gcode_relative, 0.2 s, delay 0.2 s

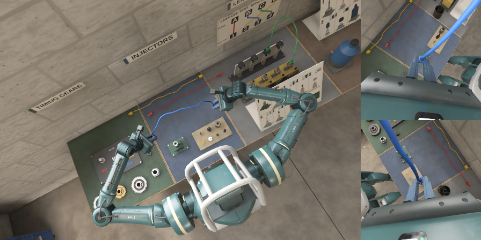R 424 -172 356, 22 45 -87, 94 -35 5, 14. L 429 183 351, 21 -52 -83, -92 -39 1, 14. Base. Camera 52 29 1535, 31 -1 -95, -45 -88 -14

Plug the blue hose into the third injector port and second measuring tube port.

T1 G91 G1 X0.0 Y0.0 Z0.0 A0.0 B0.0 C0.0 S0.0
T2 G91 G1 X0.0 Y0.0 Z0.0 A0.0 B0.0 C0.0 S0.0
M100 (base) -3.9 -14.5 0.0
